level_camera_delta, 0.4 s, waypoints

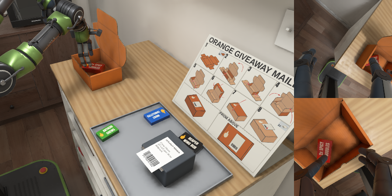R -253 509 934, 10 99 1, 1 1 -100, 77, tips 0 -48 145, 12 46 147, -12 46 147. L -440 443 1164, 26 95 15, 87 -17 -46, 126, tips 0 76 146, 12 -74 147, -12 -74 147. Base. Camera 624, 0 62 79, 100 -1 0

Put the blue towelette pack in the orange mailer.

R592499367500475501501t500500500i500501500m500500500 L501500500500500500499t500500500i500500500m500500500 B500500500
